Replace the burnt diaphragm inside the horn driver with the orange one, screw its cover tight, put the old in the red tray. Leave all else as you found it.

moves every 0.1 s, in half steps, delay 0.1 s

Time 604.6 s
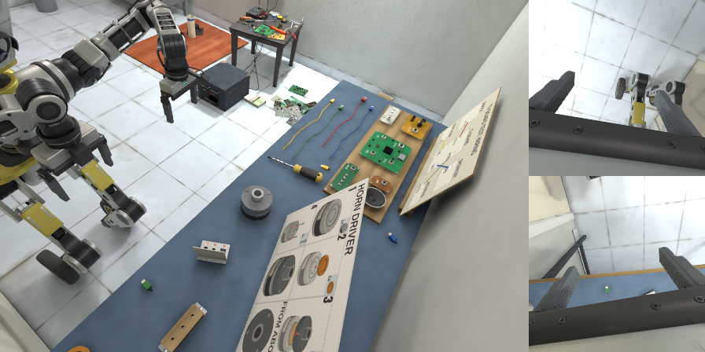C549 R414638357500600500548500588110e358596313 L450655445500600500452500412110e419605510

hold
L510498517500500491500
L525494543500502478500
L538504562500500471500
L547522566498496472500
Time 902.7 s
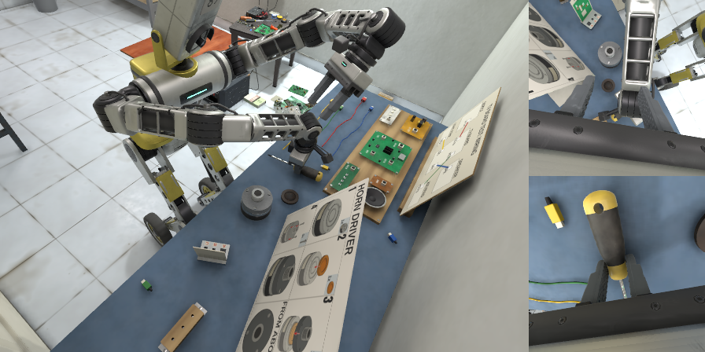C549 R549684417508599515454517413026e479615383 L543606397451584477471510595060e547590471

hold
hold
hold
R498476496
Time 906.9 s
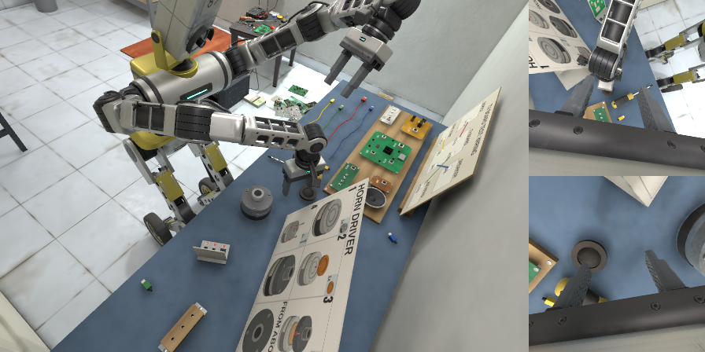C549 R544675389501600500408500460075e474607379 L553596405455583468461514591060e546588476

hold
R500500500
hold
R515510504
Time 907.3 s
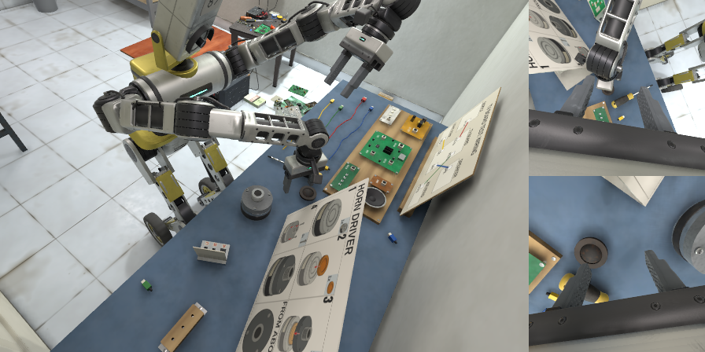C549 R544674389500600500408500460075e474606379 L553596405455583468461514591060e546588476

R544526513
R562538519e554582558
R547540515e540574547
R520538506
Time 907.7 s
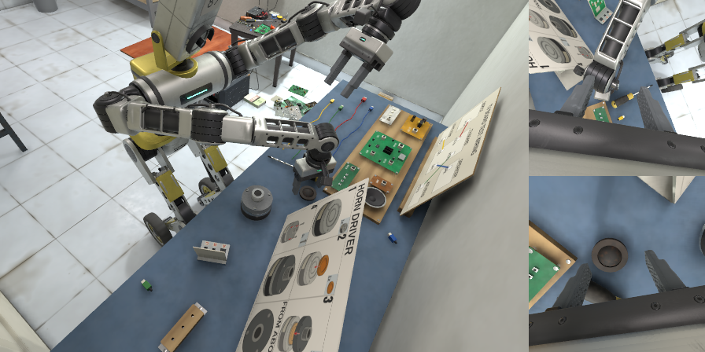C549 R554680393500600500408500460075e482620389 L553596405455583468461514591060e546588476

R506528499
R502520499
R501512502
R500504500
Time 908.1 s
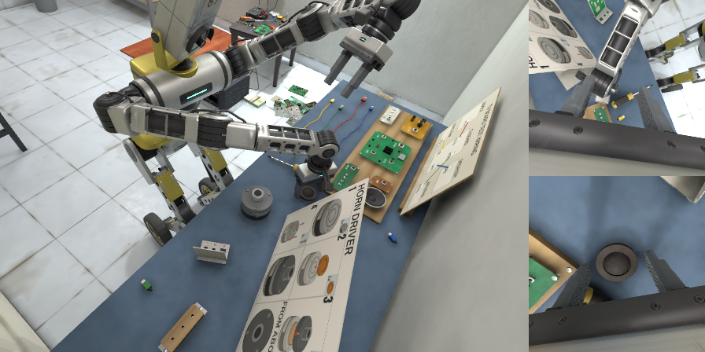C549 R555685393500600500408500460075e483623389 L553596405455583468461514591060e546588476

hold
R500500500500500500476
hold
hold
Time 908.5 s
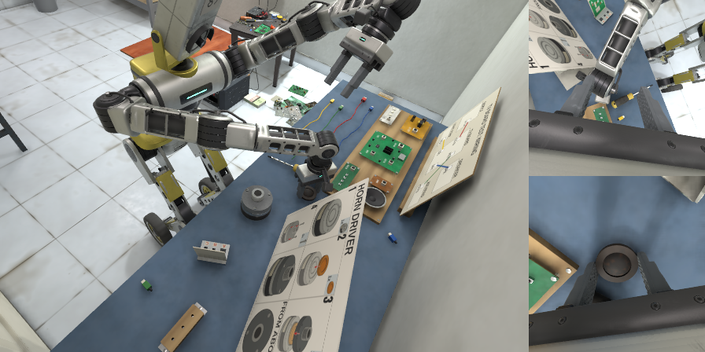C549 R555685393500600500408500460054e483623389 L553596405455583468461514591060e546588476

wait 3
R500472500
R497446499
R488434494500502500500
R477440489 L500498500
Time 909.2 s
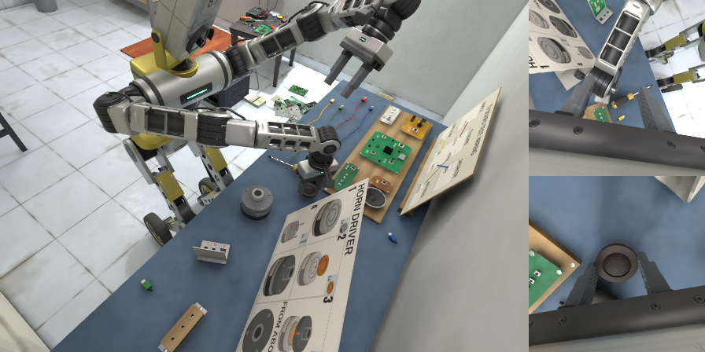C549 R554678392500600500408500460054e482617388 L553596405455583468461514591060e546588476

R455450479498504501500 L500498500497500499500
R431460471496506502500 L501496502
R414460463498506501500 L502494504
R405456459498506501500 L501494502
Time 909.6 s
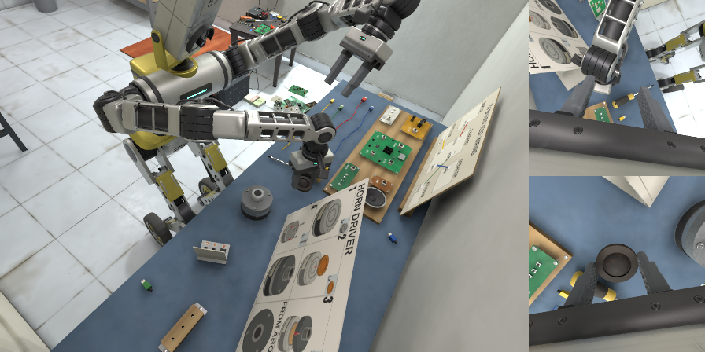C549 R545668388500600498407499463054e474607379 L553596405455583467461515591060e547588476

R400454457496508502500 L501496502
R398454457496508502500 L502496504
R396458454496508502500e403452458 L502494504497500499500
R399462450496506502500e401462463 L502494504
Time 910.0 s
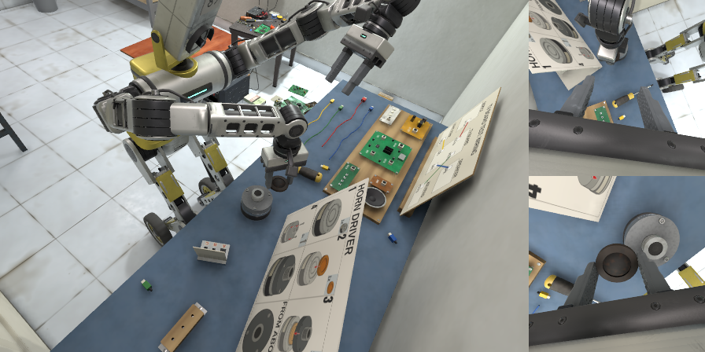C549 R522657378501600495405499469054e449592363 L554594406455583466461516591060e546587476

R402468442499504503500e401478463 L502494504
R407476434 L502496504
R410484426504500503500 L501496502
R410490421504498503500 L502494504497500499500
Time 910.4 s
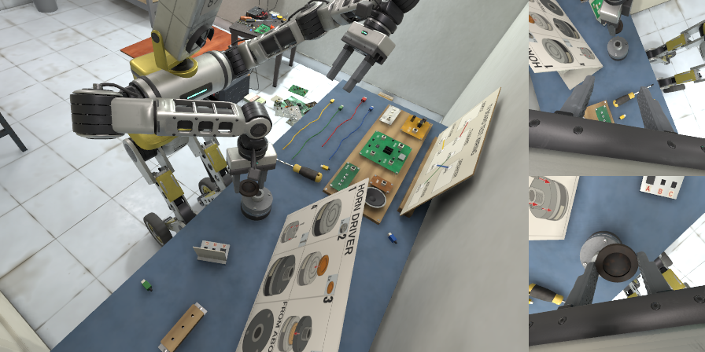C549 R501651365500600495404498471054e428590354 L554593407455583466461517591060e546587477

R411492420504496503500 L501494502
R411492420502496504500 L502494504
R411492420502496504500e414524487 L502494504
R408492422503496501500e417526493
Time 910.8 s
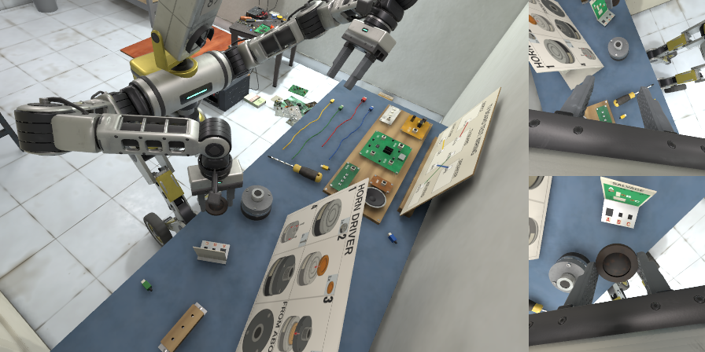C549 R482649348499600497405498468054e408595349 L554592407456582465461518590060e546587477

R409492424 L501498502
R408494426500498500500
R408496426501498502500
R405496425503496501500 L500500500
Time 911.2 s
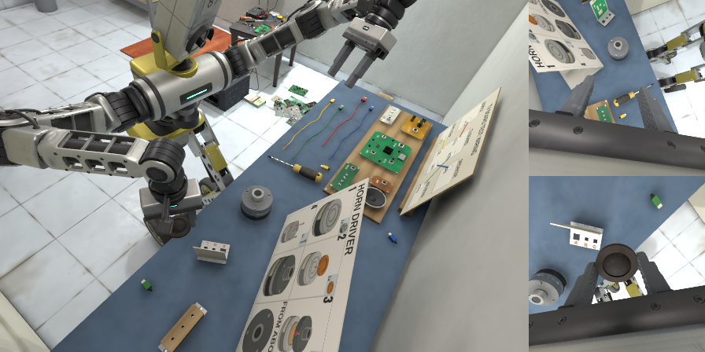C549 R465648334499600499406499467054e395601348 L554591407456582465461518590060e546587477

R405494425e442536508
R406494427500498500500e450530511
R427496444500498500500
R465498472
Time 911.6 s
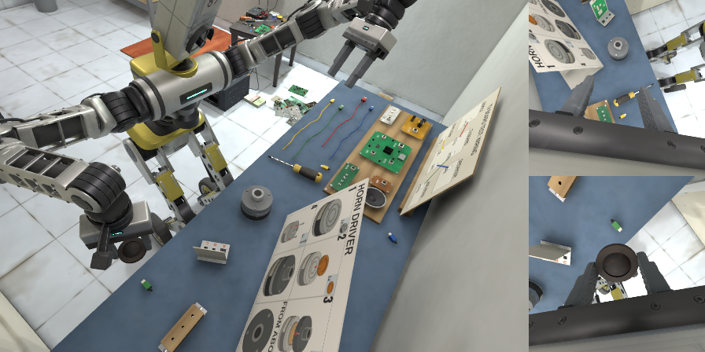C549 R442647316500600500407500464054e380611350 L554591408456582465461518590060e546587477

hold
hold
hold
hold
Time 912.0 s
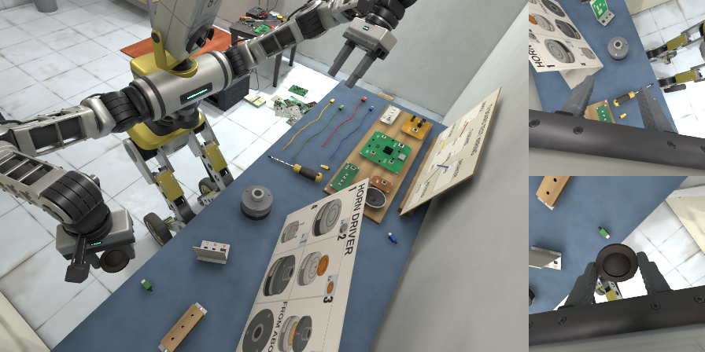C549 R440647314500600500407500464054e380611350 L554591408456582465461518590060e546587477

hold
B500500493
B500500479
R497500499 L499500498 B500500464
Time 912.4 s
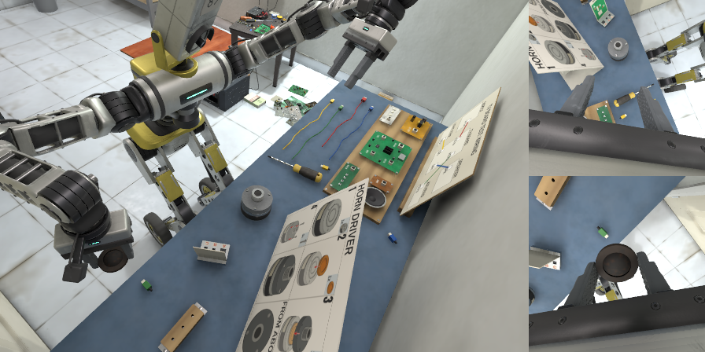C549 R436646315499600500406499466054e377611352 L553591405455582466463518591060e546587474

B500500451
R497500499 L499500498 B500500441
L499500498 B500500433
R498500501 L497500499 B500500429
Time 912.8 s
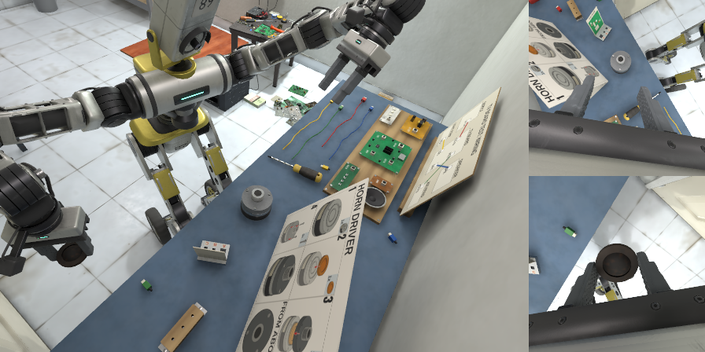C549 R411647318500600500401500483054e359611364 L542591386450582474480518596060e546587456

L497500499498500501500 B500500427
B500500429
R500500500 B500500434
B500500443
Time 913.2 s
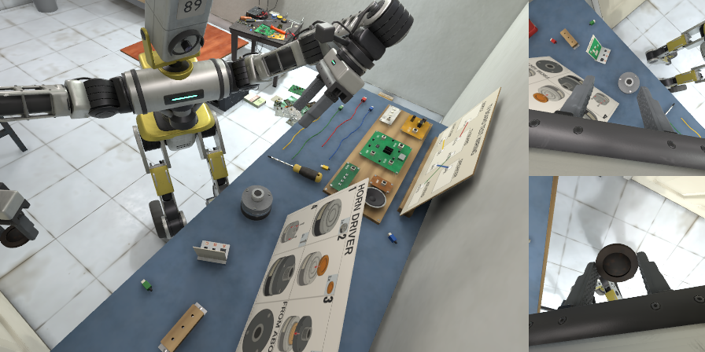C549 R381647328500600500400500504054e341611384 L523591367445582485500518598060e543587434

L503500501 B500500454
R502500499 B500500467
L503500501 B500500481
R502500499 B501500496
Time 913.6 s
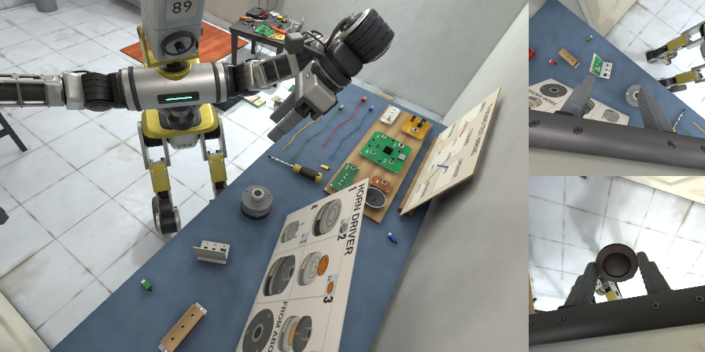C549 R367647335500600500401500515054e333611395 L513591359444582491511518598060e540587424

R504500498 L503500501 B505500511
B512500524
R504500498 B519501536
L502502499 B526501547
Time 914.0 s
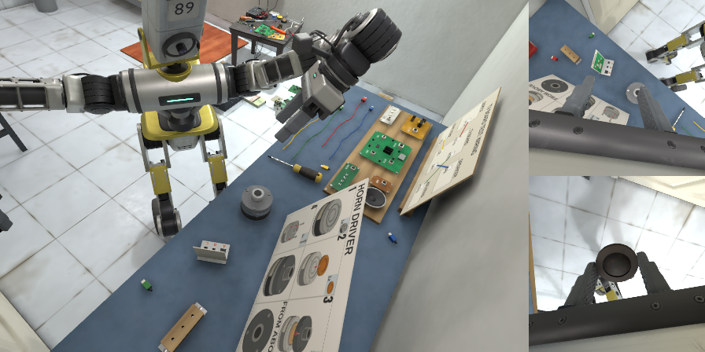C549 R377647326500600500400500508054e339611384 L521591360444582487505519598060e544587426

L503500501 B531501557
R502500499 B534502565
R502500499 B537503571
B539503575
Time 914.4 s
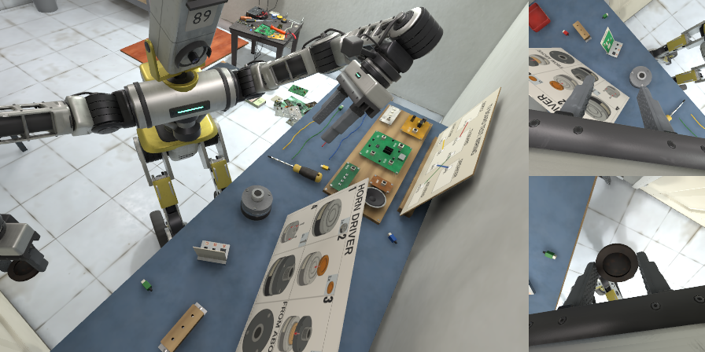C549 R410647303500600500401500489054e361610352 L544591363448582477486519597060e554587433

R502500499 L503502501 B540503576
B540503575
L501500502 B538502573
B536502568
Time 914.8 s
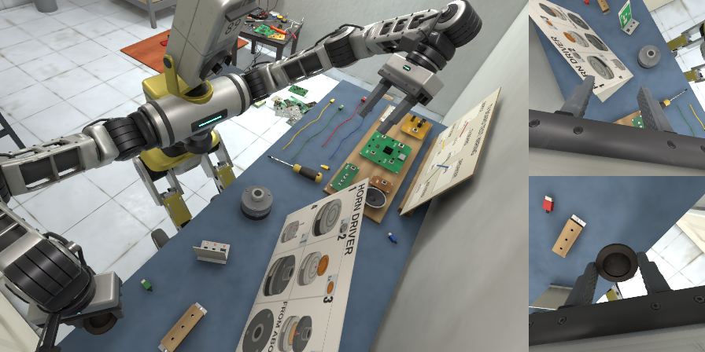C549 R453647283499600500406499467054e395610321 L571592373454582466464519592060e565587443

R498500501499500498500 B532502560
B527502551
B521501541
R498498501 L497498499 B515500529
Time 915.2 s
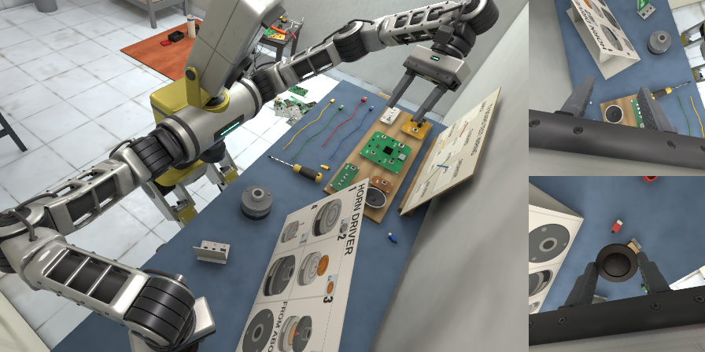C549 R483647277500600500411500454054e417611307 L587591382460582459451518585060e570587450

B508500516
R496500500 L496500497
hold
hold
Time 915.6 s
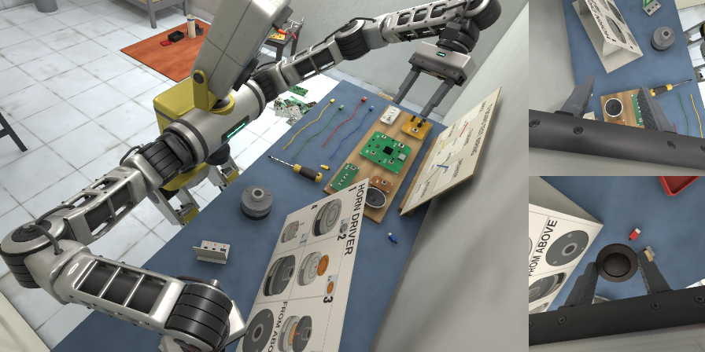C549 R491647276500600500413500450054e427611301 L590591385461582458448519583060e571587453

hold
hold
hold
R488514455503492501500
R475528410504486500500
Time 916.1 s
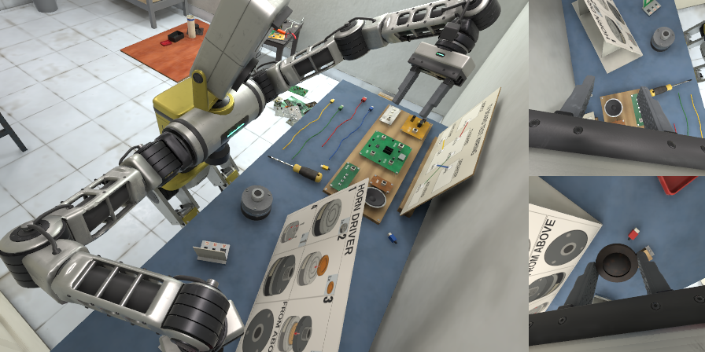C549 R491647275500600500414500449054e426611302 L590591385461582458448519583060e571587452

R467536392504484500500
R466536395502484499500
R460536397498482501500
R454540398496482500500
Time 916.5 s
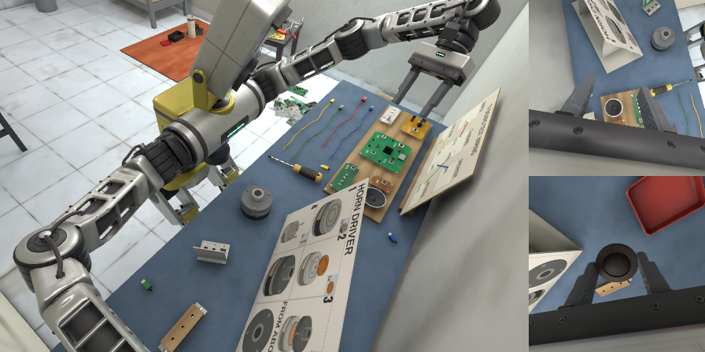C549 R483655249500600504421502438054e434613299 L590591385462582458448519583060e571587453

R449542398495482498500
R451538406493484499500
R470524441494490501500
R490508478
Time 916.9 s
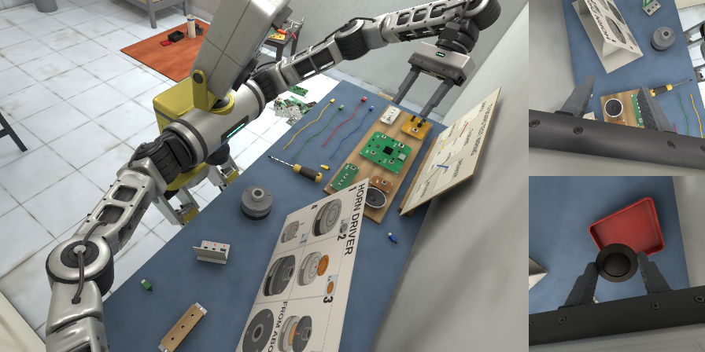C549 R474663232500600501428501430054e443616296 L590591385462582458448519583060e571587453

hold
hold
R494540492
R487576486
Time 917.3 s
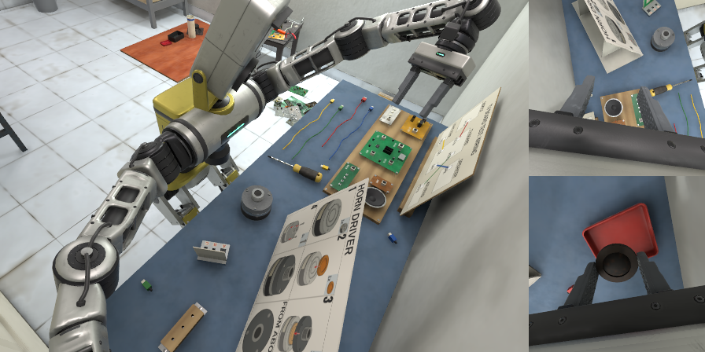C549 R473663231500600500429500430054e444616296 L590591385461582458448519583060e571587453

R488584488
R497566493
R501546497
R500532500
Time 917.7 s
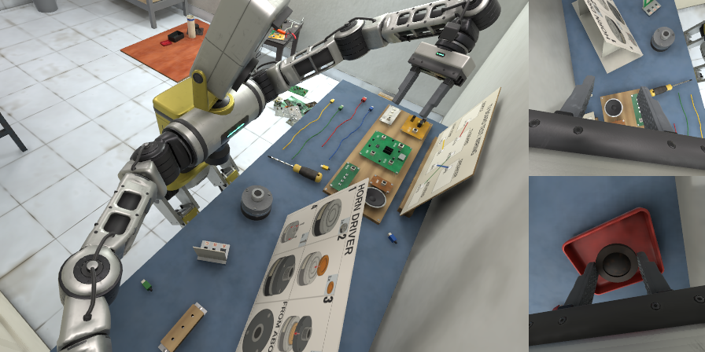C549 R472680229500600500429500430054e443623295 L590591385461582458448519583060e571587452

R500520500
R500512500500500500512
R500506500
hold
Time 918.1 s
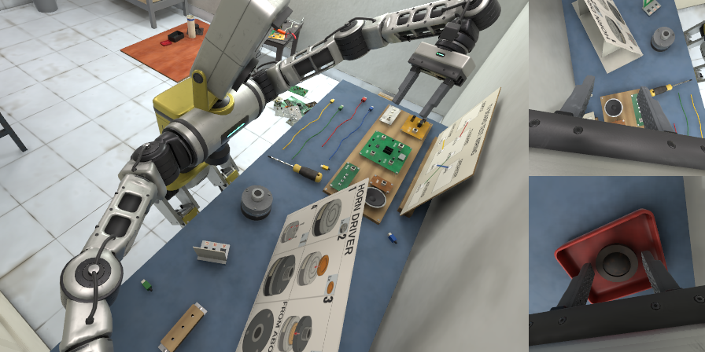C549 R472684229500600500429500430066e443625295 L590591385461582458448519583060e571587452

hold
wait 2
R500472500
R500442500
R501418502
